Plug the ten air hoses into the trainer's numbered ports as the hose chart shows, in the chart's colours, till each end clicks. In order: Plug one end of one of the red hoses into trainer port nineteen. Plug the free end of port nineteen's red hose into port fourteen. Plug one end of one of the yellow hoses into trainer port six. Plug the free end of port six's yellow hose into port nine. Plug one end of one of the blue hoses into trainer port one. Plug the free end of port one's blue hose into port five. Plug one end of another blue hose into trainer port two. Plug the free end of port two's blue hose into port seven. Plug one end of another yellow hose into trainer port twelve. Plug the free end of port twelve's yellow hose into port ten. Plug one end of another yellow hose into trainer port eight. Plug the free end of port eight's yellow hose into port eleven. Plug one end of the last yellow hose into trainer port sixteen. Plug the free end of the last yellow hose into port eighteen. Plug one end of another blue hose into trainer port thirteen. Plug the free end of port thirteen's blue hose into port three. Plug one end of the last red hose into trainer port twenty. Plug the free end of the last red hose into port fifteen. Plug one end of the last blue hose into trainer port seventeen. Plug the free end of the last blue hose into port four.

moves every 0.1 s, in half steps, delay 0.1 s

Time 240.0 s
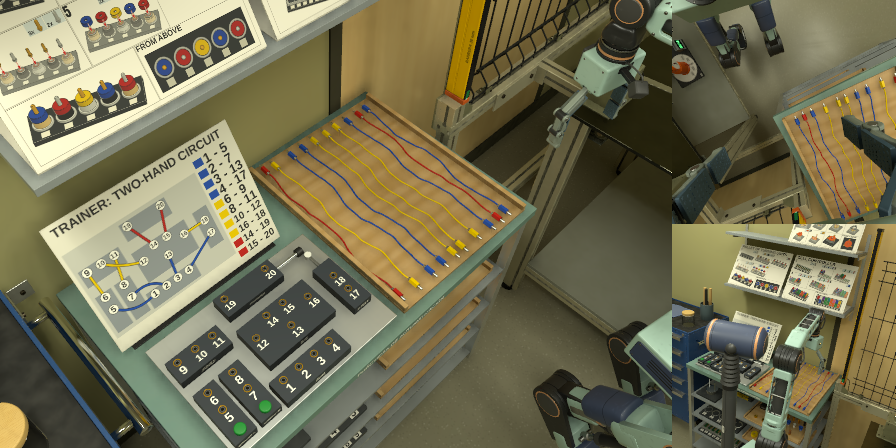C552 R616719477500600501416500446138e683665422

hold
R500496500
R500488500e500488500
R500476500e500472500
R500464500e500460500
R500452500e500458500
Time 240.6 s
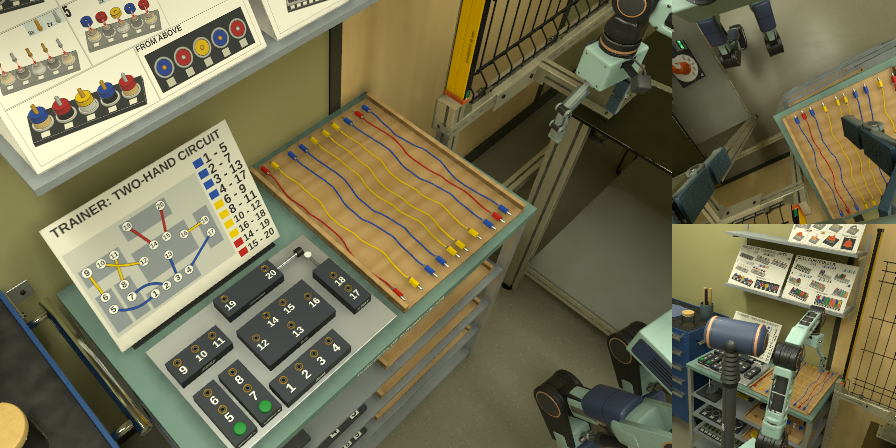C552 R616716477500600501416500446138e683662422

R500448500e498458501
R500450500e498458501
R500456500e500458500
R500458500e500458500
R500458500e500458500
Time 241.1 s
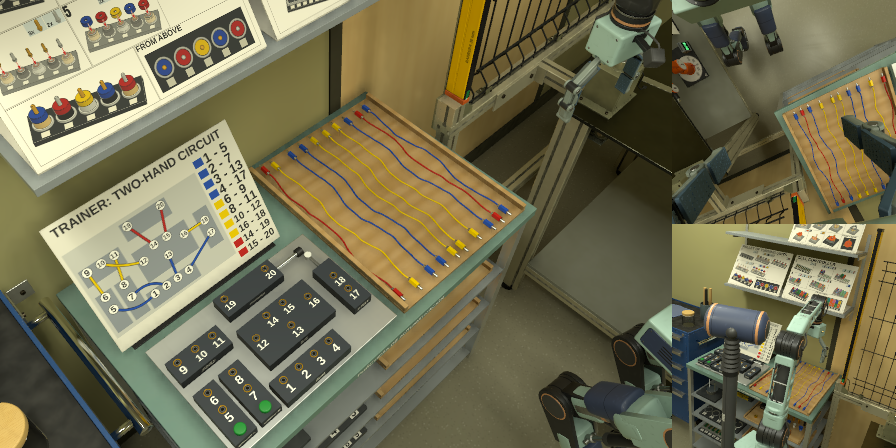C552 R616701477500600501416500446138e683651422

R500458500e500458500
R500460500e500458500
R500460500e500460500
R500460500e500460500
R499460498e500460500
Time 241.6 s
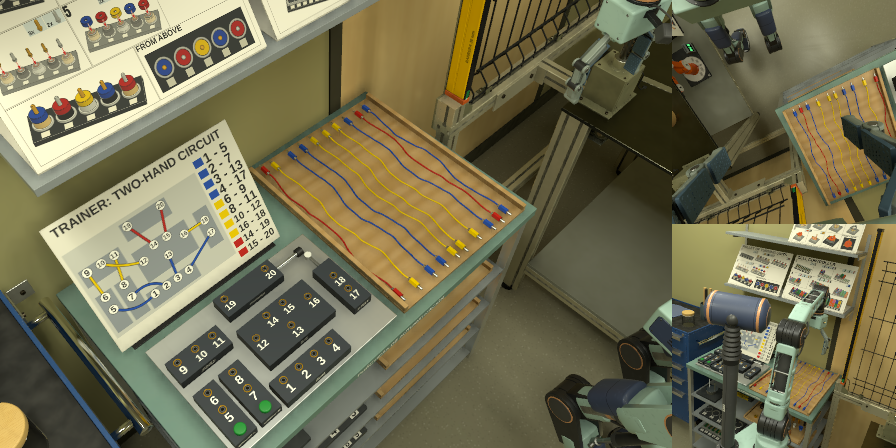C552 R616690477500600501416500446138e683639422

R500462500e500460500
R500462500e500458500
R500462500e500458500
R500468500e502458499
R500478500e502466499
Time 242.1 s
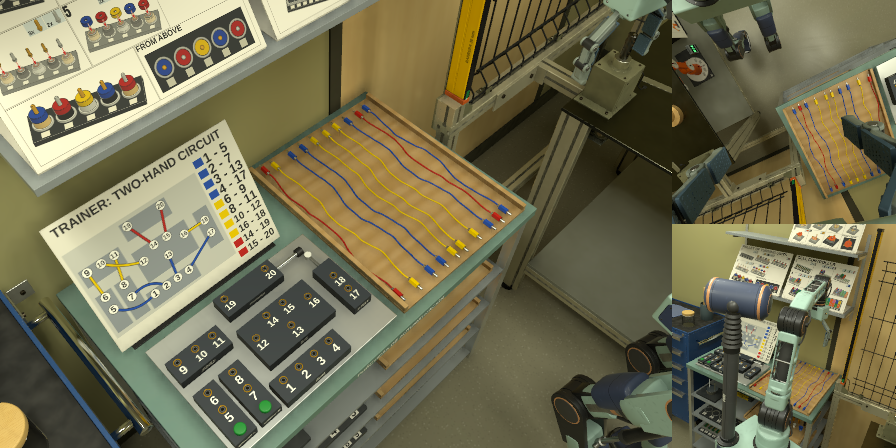C552 R616680477500600501416500446138e683628422

hold
R500498500
hold
hold
hold
hold
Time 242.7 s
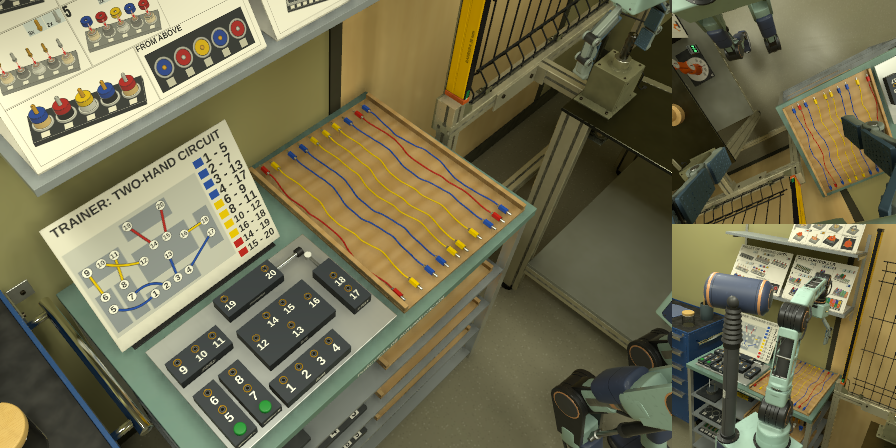C552 R616678477500600501416500446138e683624422

B501502501
B502505502
B504510504
B505514505
B507517506
B508520508
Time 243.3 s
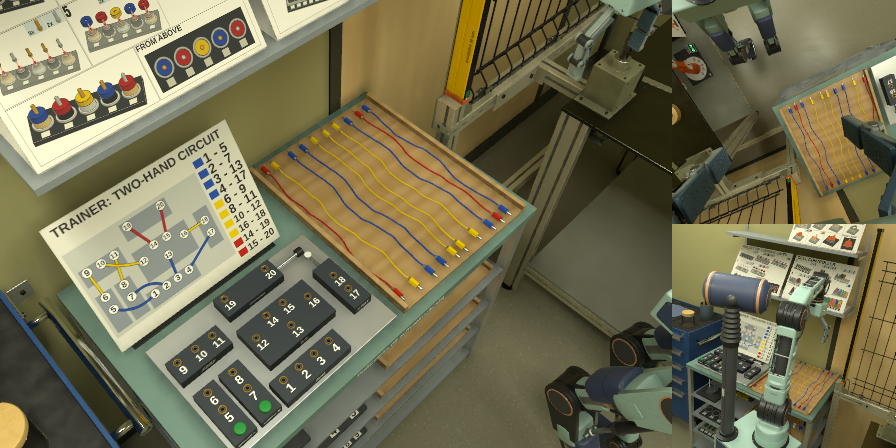C552 R612678475500600501416500445138e679624421

B509524509
B510527510
B511529511
B512532513
B513534513
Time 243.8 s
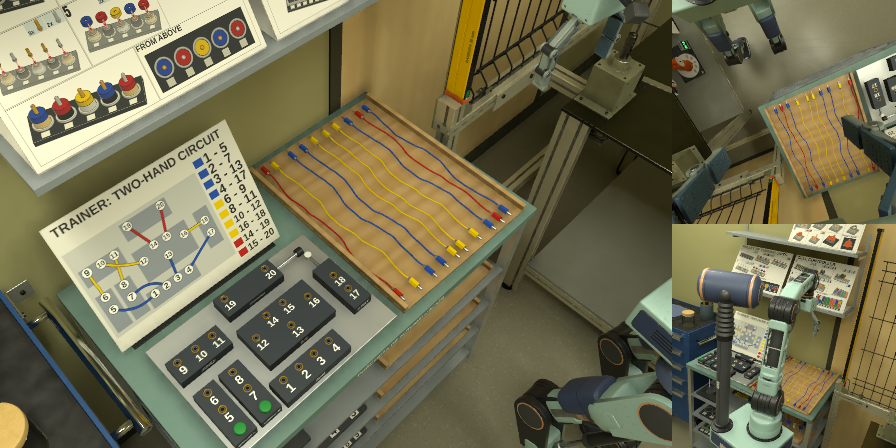C552 R595678469500600501418500443138e665624418

B514536514
B514537514
B515538515
B515539515
B515539515
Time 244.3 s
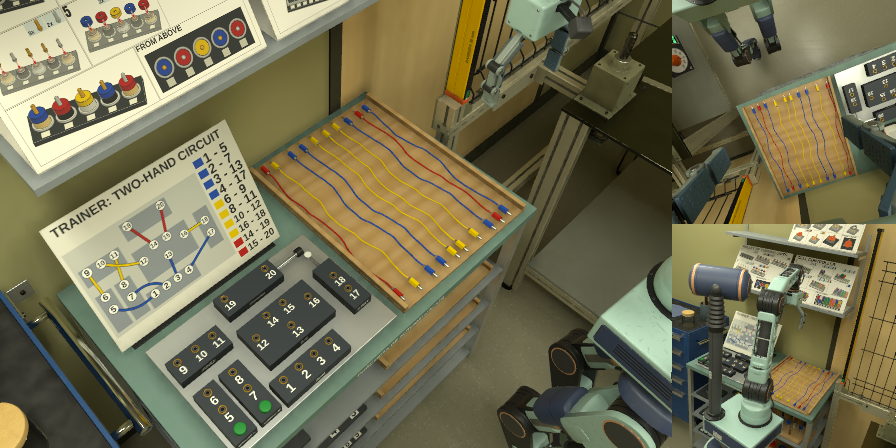C552 R572678459500600501421500438138e643624411

B514538514
B514537514
B514536514
B514535514
B513533513
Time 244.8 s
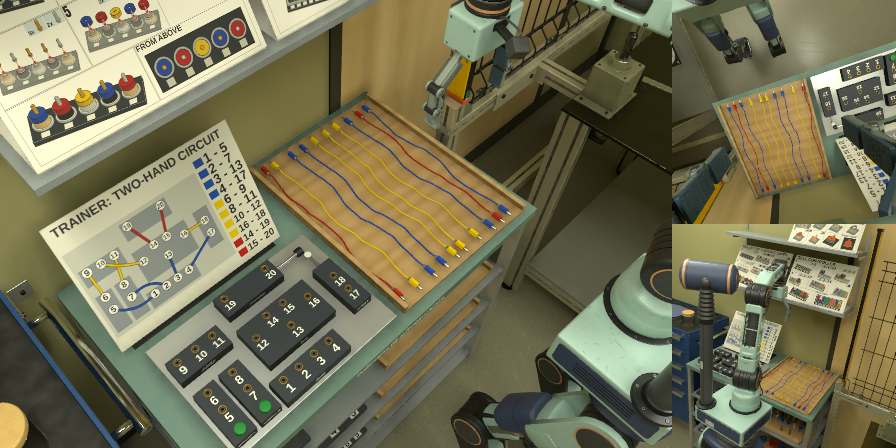C552 R547678447500600501425500434138e622624403

B512532512
B511529511
B510526510
B509523509
B507520508
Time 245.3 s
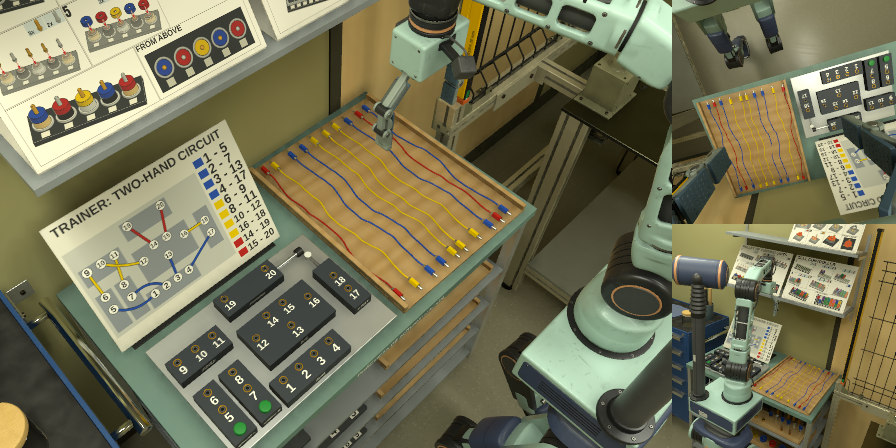C552 R528678437500600501428500431138e605624396

B506515506
B505512505
B503508503
B502504502
hold
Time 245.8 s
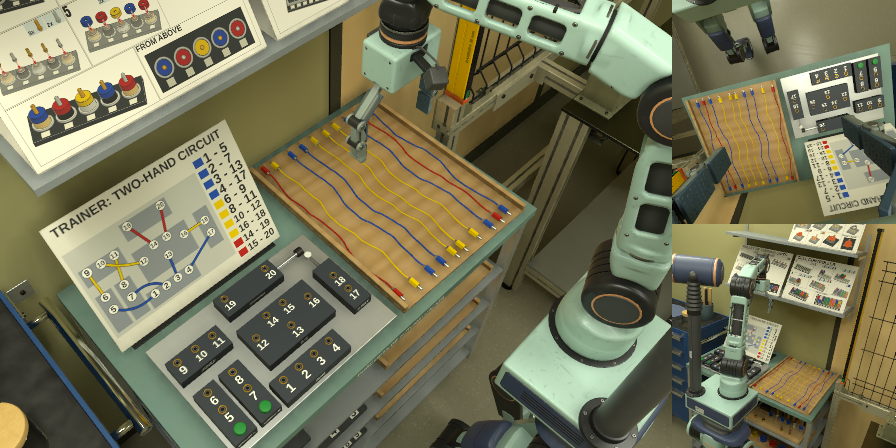C552 R519678431500600501429500429138e596624393

hold
hold
hold
hold
R491518515502500501494
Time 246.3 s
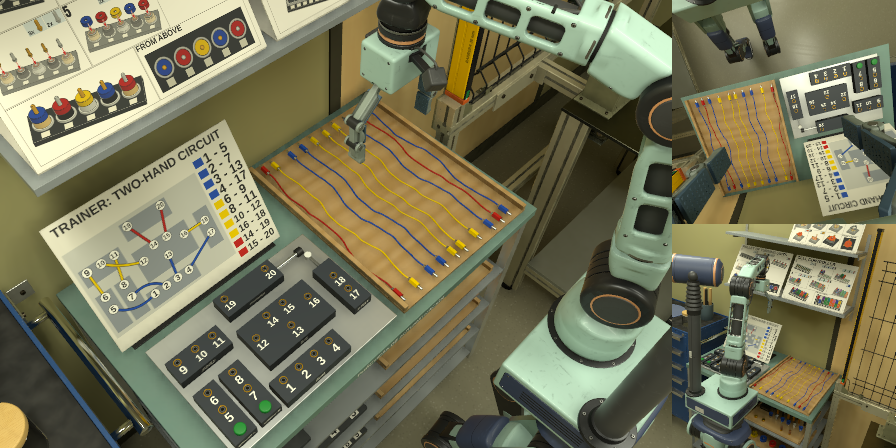C552 R519678431500600501430500429138e596624393

R484540531503500503482
R475566552505500505500
R468582566506500507475
R464594574508500508500
R461600579509502510480
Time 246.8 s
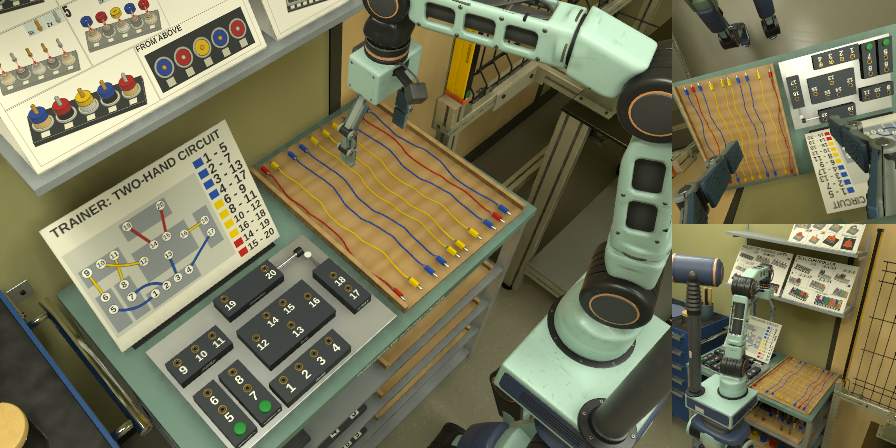C552 R513693443496600504430500429107e592625395

R460600581509502510500
R459598579511500510479
R459600579511500511500
R461602579511500511479
R462600583509500512500
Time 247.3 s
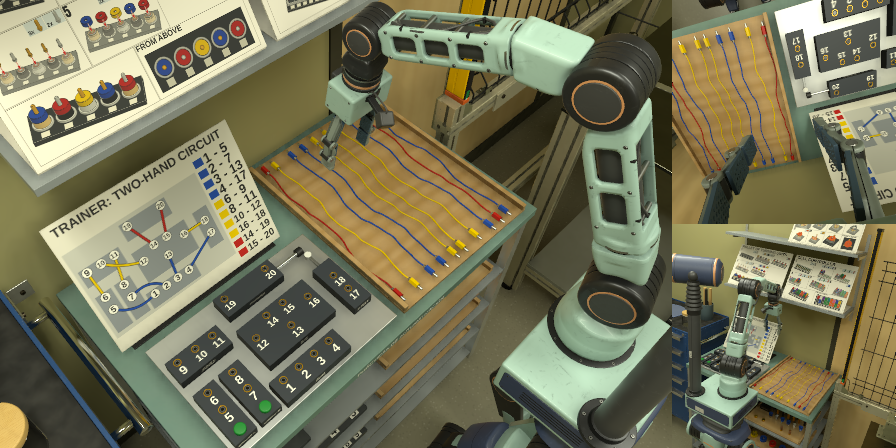C552 R502720464488599512429500429078e580630405

R460600581509500510479
R459600579511502510500
R459600579511500511478
R461598579511500511500
R461598581511500510481
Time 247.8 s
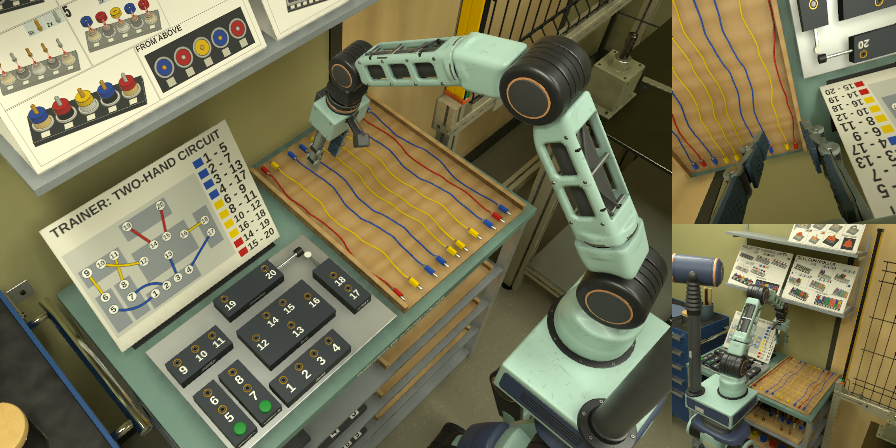C552 R492747486480596520429500429041e566641418

R462592574509500510500
R466582565509500510491
R474562550
R482540532505500505500
R490518517
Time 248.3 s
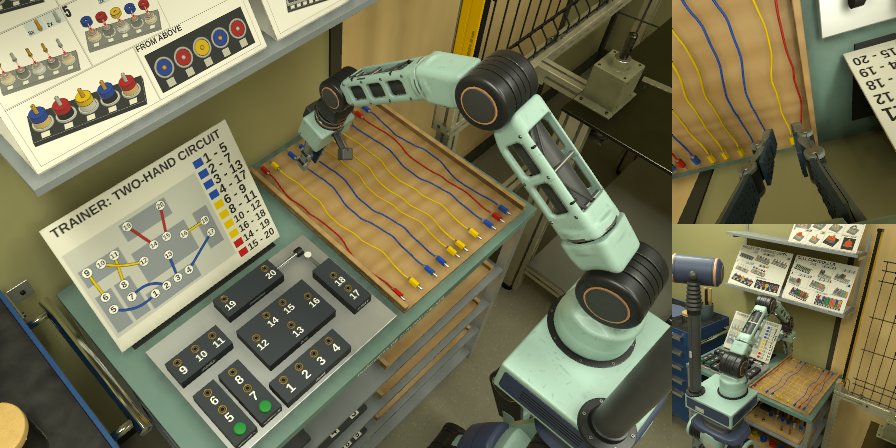C552 R483769503475593525429500430024e555657432

hold
hold
hold
R485512506506500507500
R469528515512500513496
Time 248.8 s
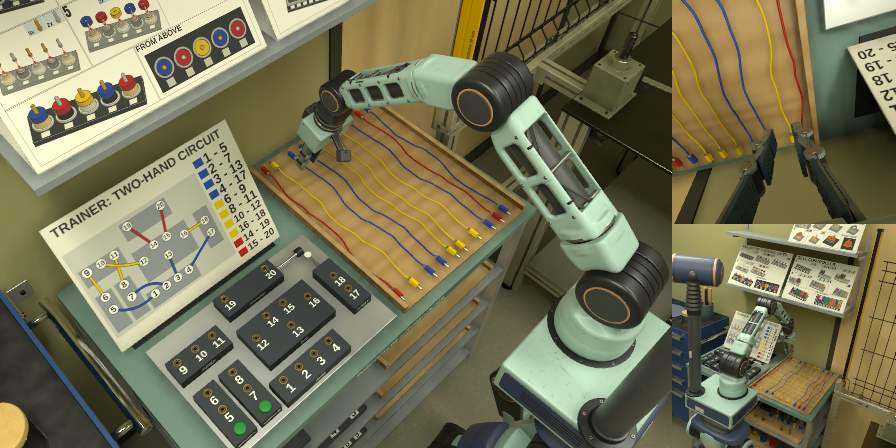C552 R482770505473592527429500430024e554659434

R452544523520500520500
R440550531526502526496
R436554532528500526500
R442550530525500524500
R456538520520500520500
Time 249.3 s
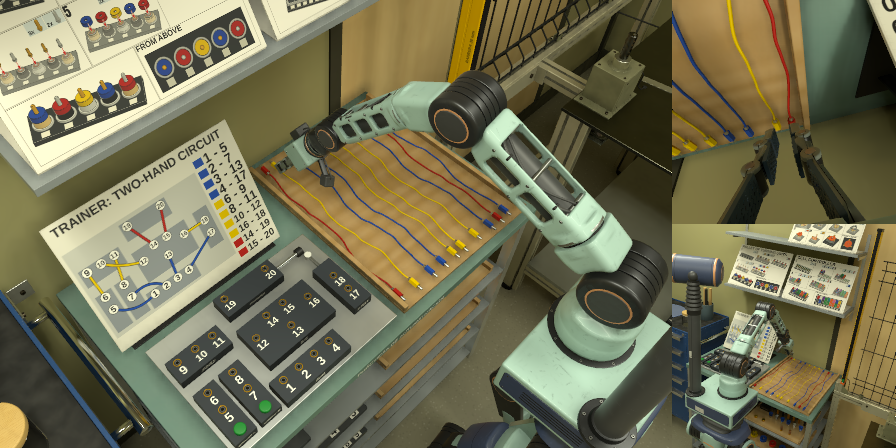C552 R468783512457579544429500430018e547669434

R471526514514500515500
R484510509508500508500
R495502503
hold
hold
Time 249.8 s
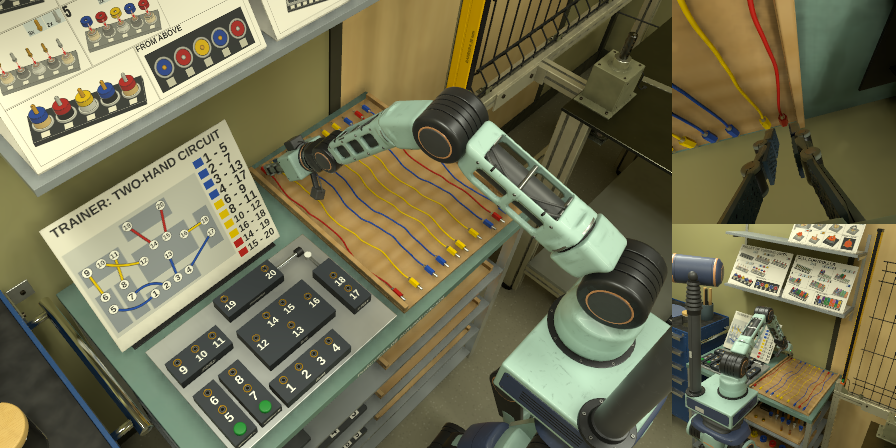C552 R463787514450570551429500430018e542677434

R501508498500500500494
R501518498
R501528498
R500532500
R498532501
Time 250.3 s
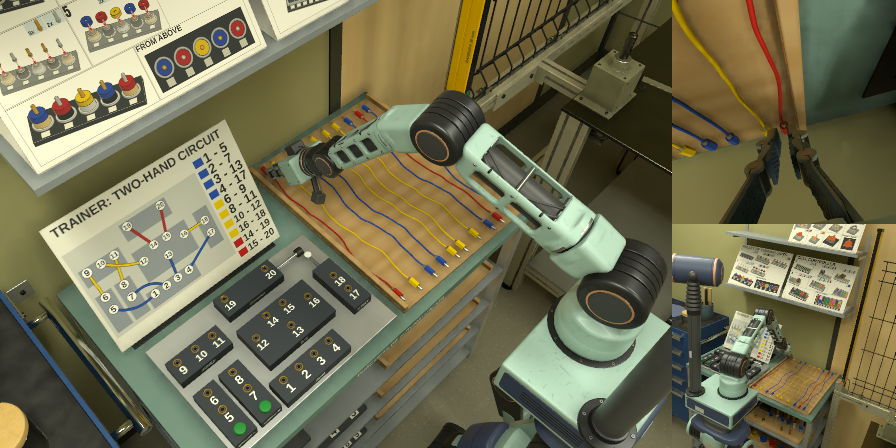C552 R463791514450570551429500430012e541679435

R495526505
R493514512
R493504519
R491504515500500500488
hold
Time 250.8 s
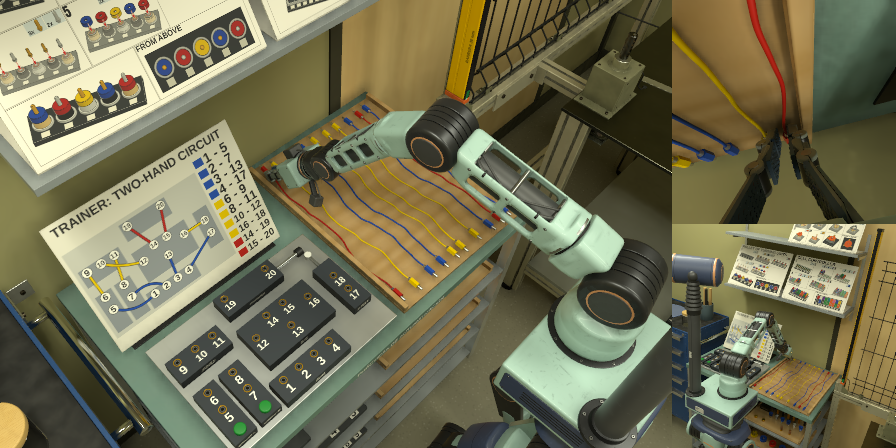C552 R461795517450570551429500430012e540684437

hold
R498502501
hold
hold
R501500498
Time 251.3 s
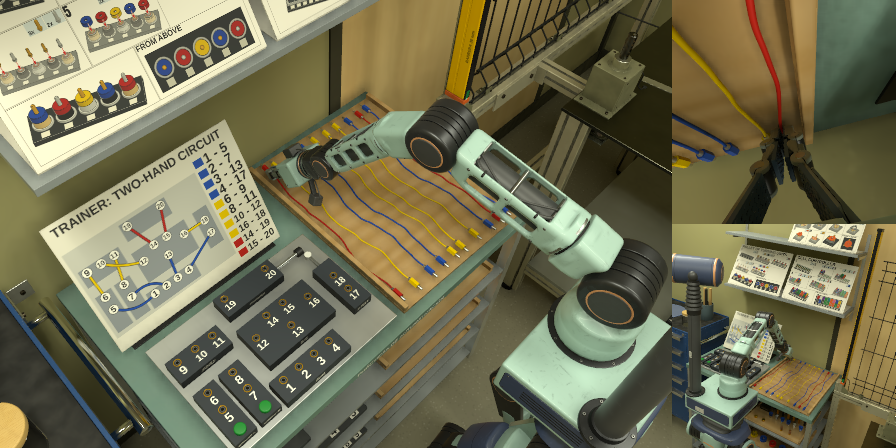C552 R461796517450570551429500430002e540685437

R505500497
R507500496500500500510
hold
hold
hold
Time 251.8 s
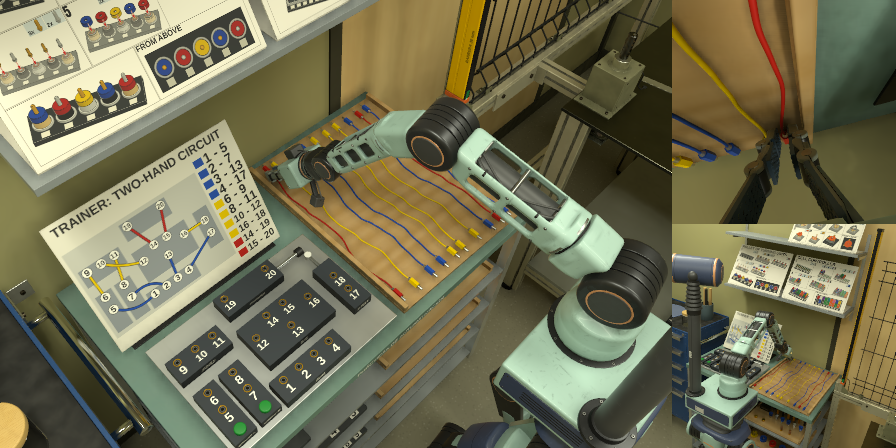C552 R462795516450570551429500430012e540684437

R501492502
R500474500
R499460498500500500507
R498460494
R500474494
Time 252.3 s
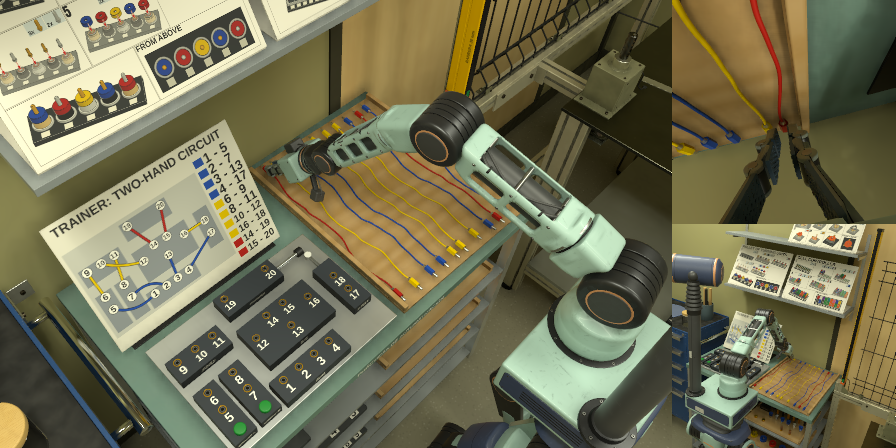C552 R462790516450570551429500430016e541680436

R499488498
hold
hold
hold
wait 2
R499512498502504499500
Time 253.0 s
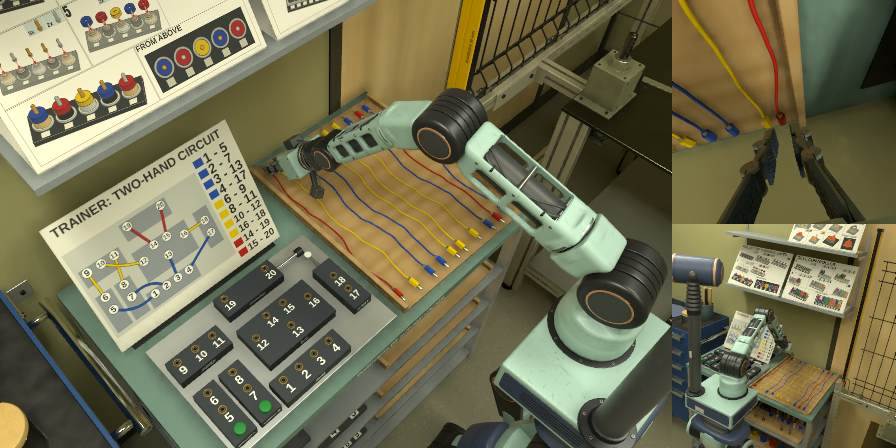C552 R462787515450570551429500430020e542678435

R501524496502508499500
R498530494502508499500
R499526498502506499500
R502524499
R502522499
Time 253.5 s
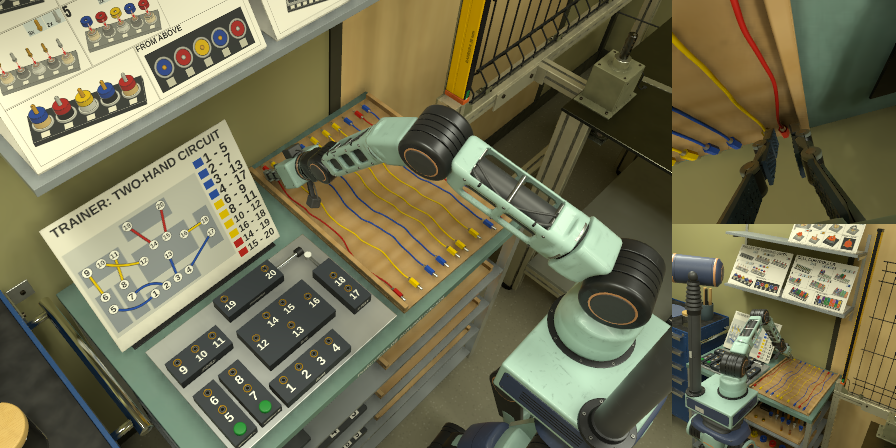C552 R462792515453570554425501434020e537682430

R501514502
R497506503
R494504508
R490502511
R487502514
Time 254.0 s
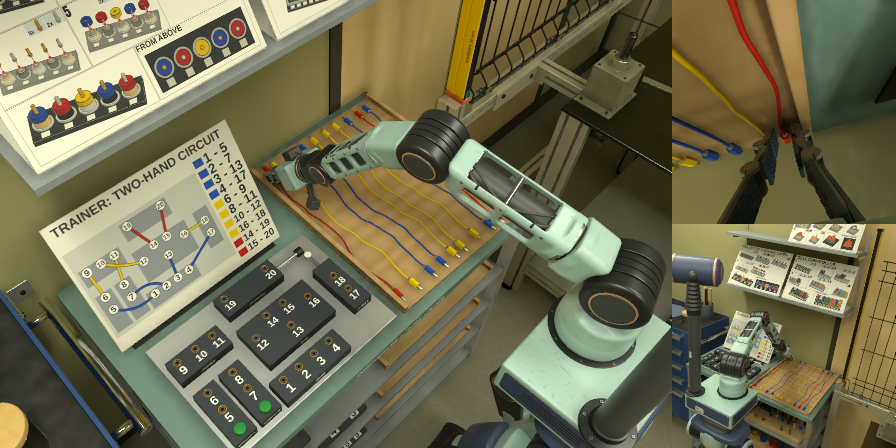C552 R461795516453570554425501434019e536685431

R487502514
R487502514
R489502511
R492502508500500500481
hold
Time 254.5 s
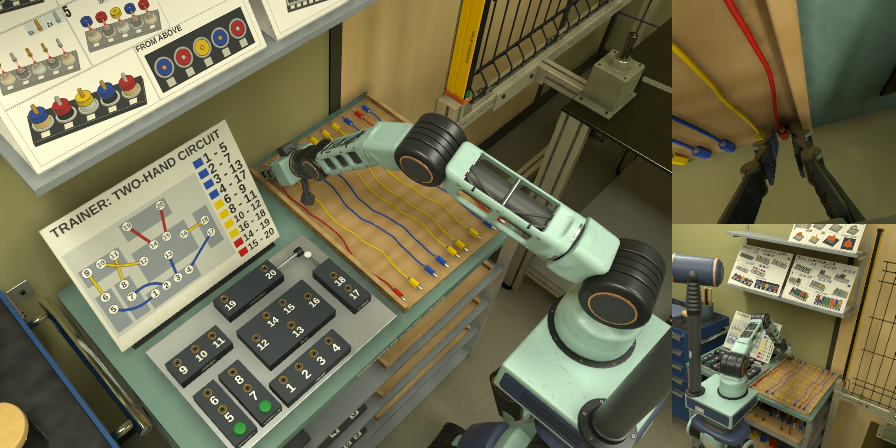C552 R459795519453570554425501434019e535688432

hold
hold
hold
hold
R503478497498502501500
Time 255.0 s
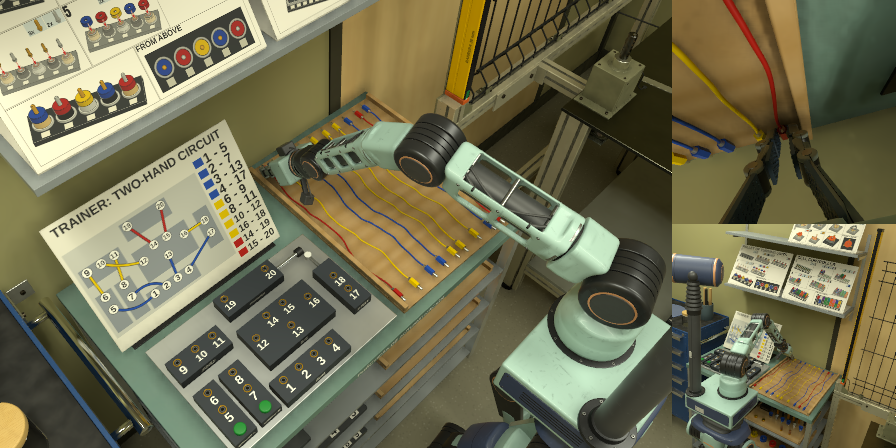C552 R458795519453570554425501434013e535689432

R509450494496502501500
R520416489490508501500
R535400484479514499500
R548396479469520500500
R560400476461526500500
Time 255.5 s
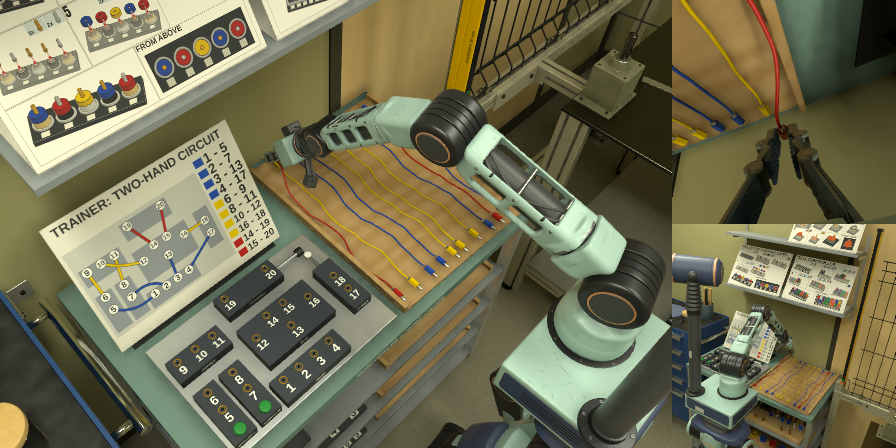C552 R464777516457575550420494440013e540674430

R562416463455530502500
R563432450453530502500
R564452431454530500500
R563466419454530500500
R562478407454530500500
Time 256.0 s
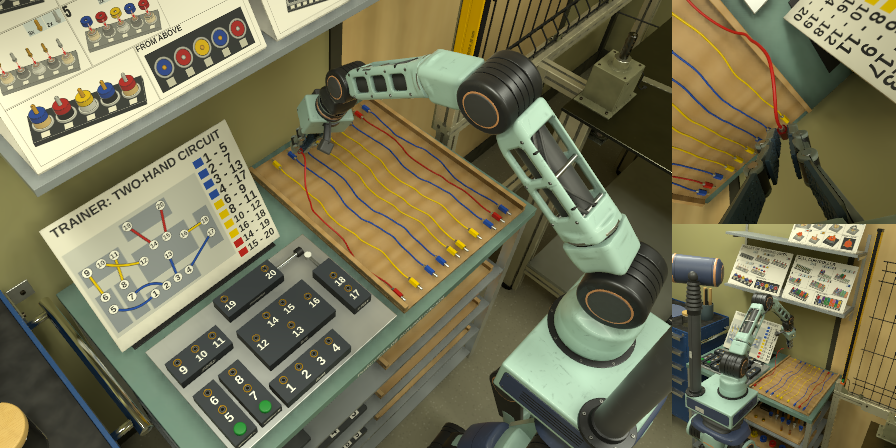C552 R481759502466590527408474471013e555654427

R557486402454528500500
R538490401454530500500
R512492406454530500500
R478496411455528502500
R450500412453530502500
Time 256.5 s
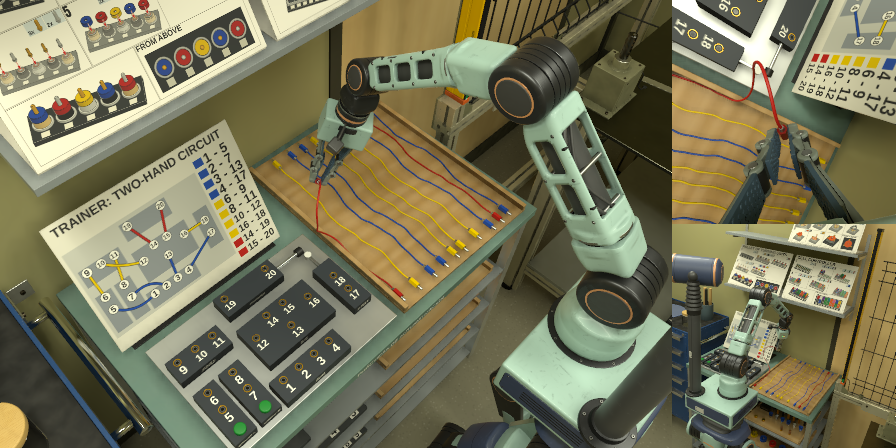C552 R490755477468595499406468509013e563644422

R429504411453530502500
R417504414455530502500
R415502415455530502500
R416502417457528503500
R416504419458528505500
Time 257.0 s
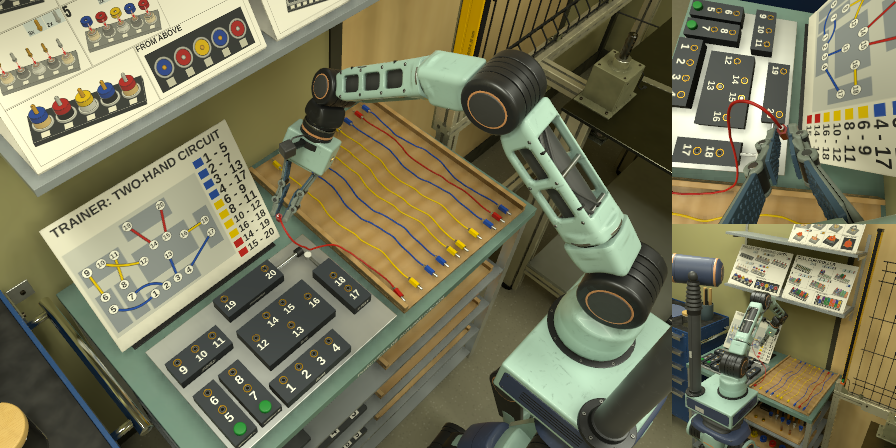C552 R470756454462587470414479547013e556651425

R418508418457530503500
R418528418459528503500
R424554425466524503500
R442580445478516504500
R464590466
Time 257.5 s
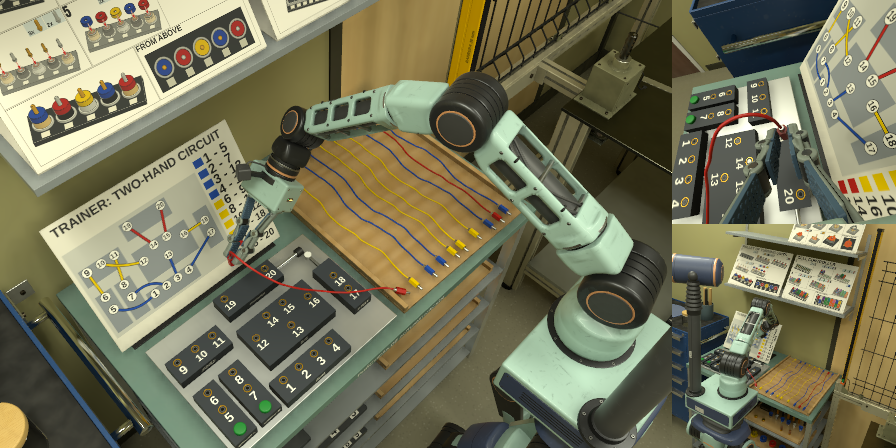C552 R450762434452574452427498568013e546664428

R481576482499504502500
R489552490e480532501
R495526497
hold
hold
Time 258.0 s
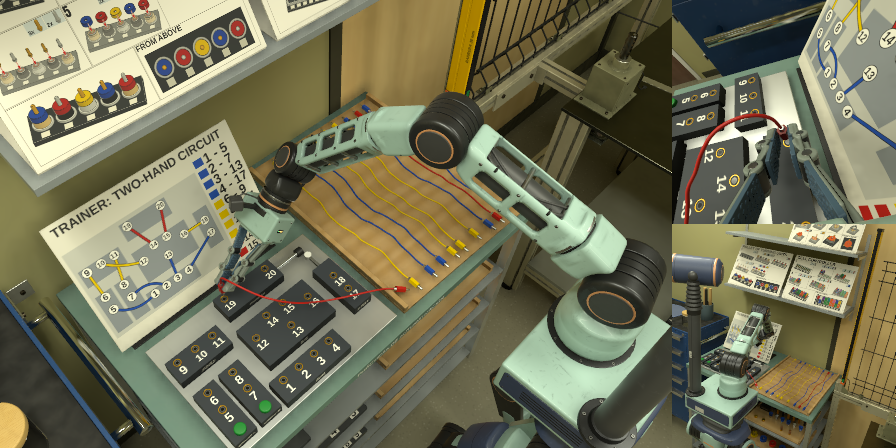C552 R444779429449571451430499571013e540675430

hold
hold
hold
R499504498501498502500
R499508498502496501500
R499512498
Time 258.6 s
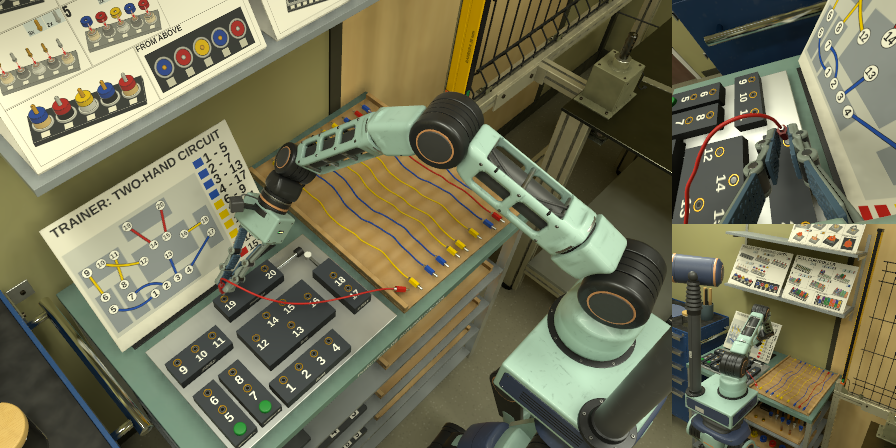C552 R444780428449571451429498571013e540675430

R500512500
R500512500
R500510500
R500510500
R500510500
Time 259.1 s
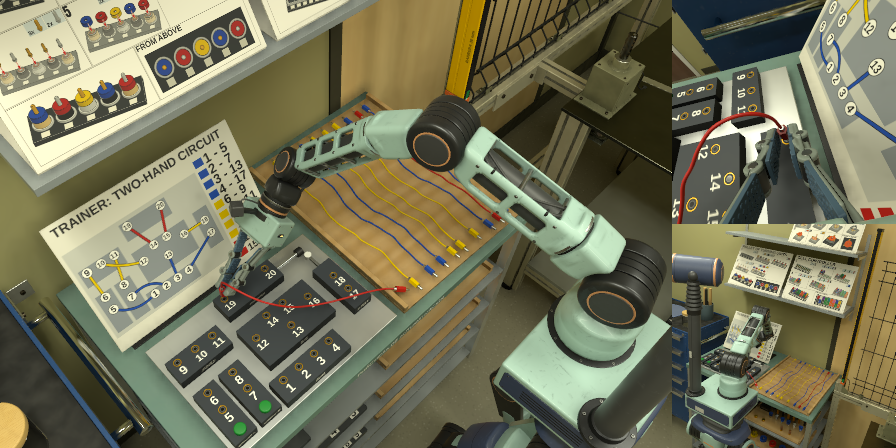C552 R444782428450571451429498570013e539677430

R500510500
R500510500
R500510500
R500514500
R500516500
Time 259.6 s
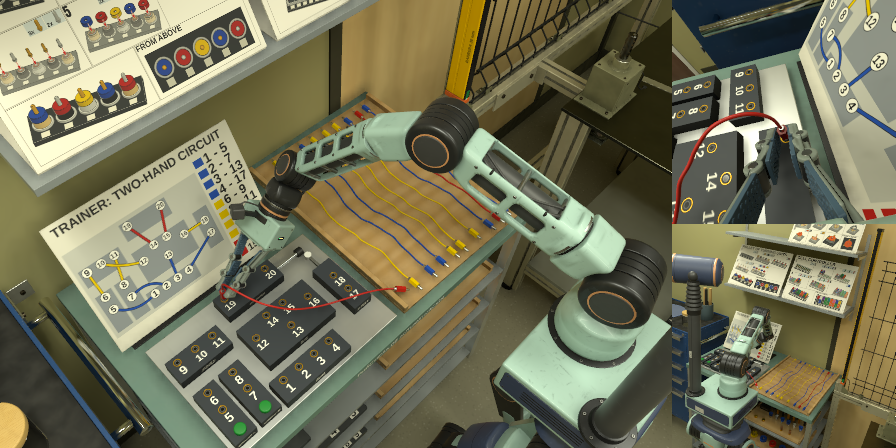C552 R444784428450571451429498570013e539679431

R500518500
R500518500
R500522500
R500524500
R500528500
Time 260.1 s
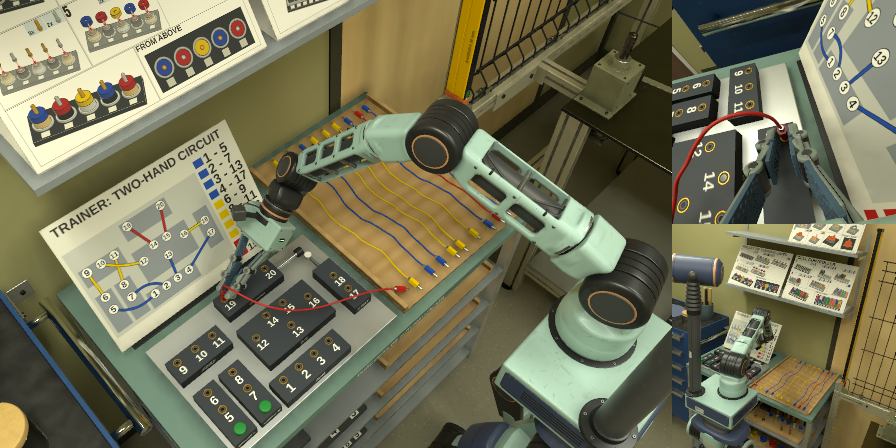C552 R444786428449570450429498570013e538680432

R500526500
R500528500
R500534500
R496504501500500500500
R498504501501500498500
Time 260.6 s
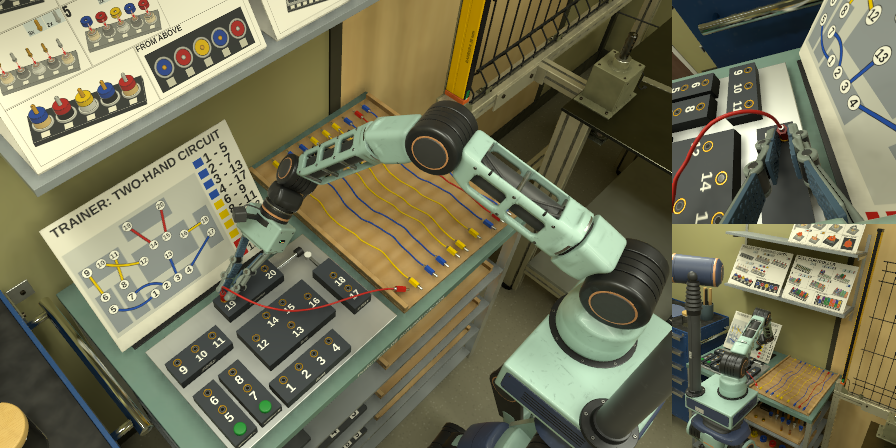C552 R444787428448569450428497570013e538682432

hold
hold
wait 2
R500500500
hold
hold
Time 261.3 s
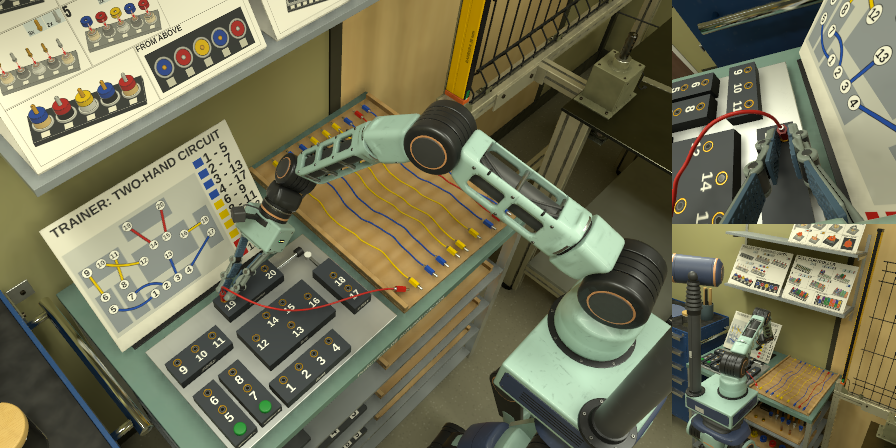C552 R444787428449570450428498570013e538681432

hold
hold
R500502500500500500510
hold
hold
hold
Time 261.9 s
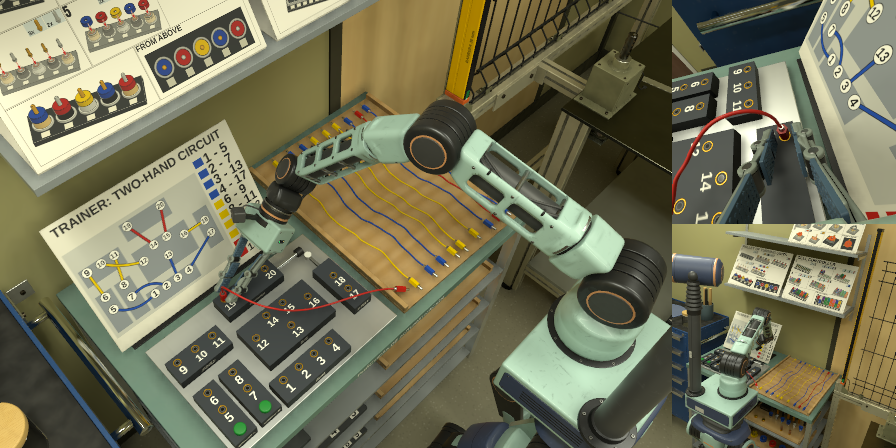C552 R444787428449570450428498570023e538681432

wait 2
R508480508501500498500
R517458516505502495500
R529432530507506488500
R541416537509512479500
R555410543513516470500
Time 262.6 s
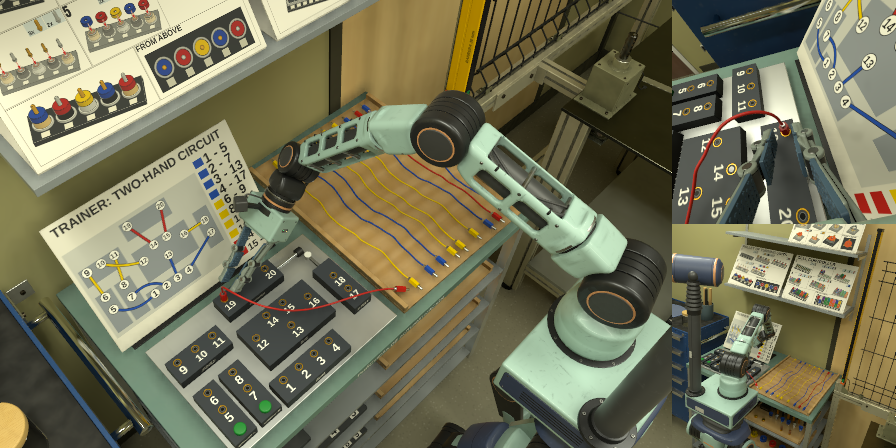C552 R448779432451574453430499571023e541673429

R571412541517520462500
R595438522518522460500
R615464503518522458500
R625482489518520460500
R629490486518520460500
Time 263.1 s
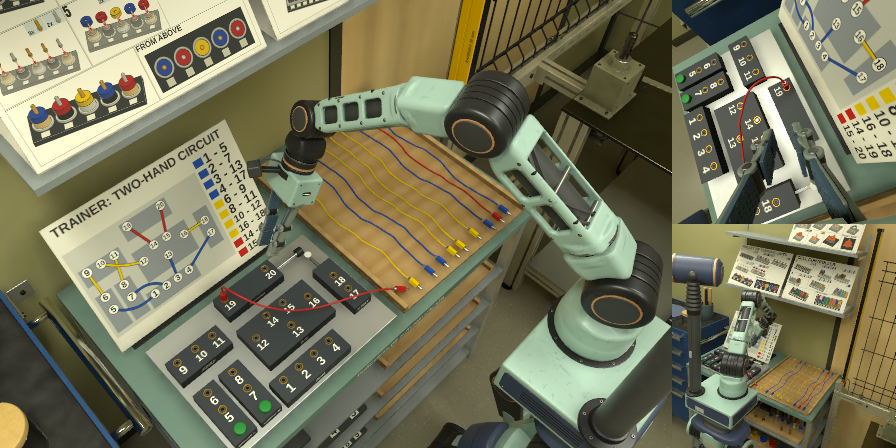C552 R469760439470591473446507584023e549651413

R630492484516520460500
R630494484516520459500
R630496484518520458500
R626506485518520458500
R613538489518522458500
